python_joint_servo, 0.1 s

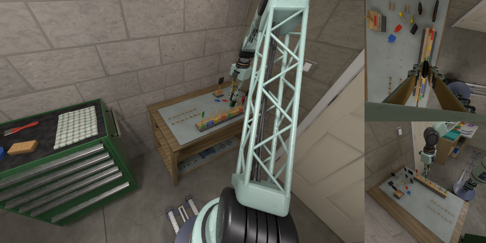R joints 44 48 83 0 49 43, 676 -628 240, 0 0 -100, -100 -4 0, 16. Torso joints 187. Base. Camera 53 171 860, 63 -34 -70, -48 -88 0
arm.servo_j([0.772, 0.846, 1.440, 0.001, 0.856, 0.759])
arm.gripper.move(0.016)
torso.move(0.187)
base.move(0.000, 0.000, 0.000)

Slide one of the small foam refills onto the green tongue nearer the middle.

arm.servo_j([0.771, 0.849, 1.442, -0.004, 0.848, 0.795])
arm.gripper.move(0.000)
